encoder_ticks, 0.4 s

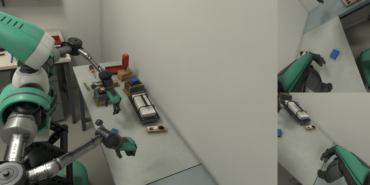R joints 83 98 -83 130 76 -50 20, 410 -317 191, 0 0 -100, 95 30 0, 30, tips 15 25 124, 24 69 126, 6 70 125, -10 40 66, -22 39 59. L joints 89 54 -98 118 77 -53 9, 414 91 117, -10 14 -99, -53 83 17, 64, tips 15 -7 124, 24 -86 125, 6 -86 125, -10 -40 66, -21 -39 60. Torso joints 290. Base. Camera 244 -912 1005, 26 76 -59, 96 -26 8
2988,3157,1098,3526,2916,1484,2274,30,15,25,124,24,69,126,6,70,125,-10,40,66,-22,39,59,3059,2659,928,3387,2928,1444,2153,64,15,-7,124,24,-86,125,6,-86,125,-10,-40,66,-21,-39,60,290,0,0,2048

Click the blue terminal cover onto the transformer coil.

2988,3157,1098,3525,2916,1484,2273,30,15,25,125,24,69,126,6,69,125,-10,40,66,-22,39,59,3003,2532,971,3246,3133,1451,1705,64,15,-7,124,24,-86,125,6,-86,125,-10,-40,66,-21,-39,60,290,0,0,2048
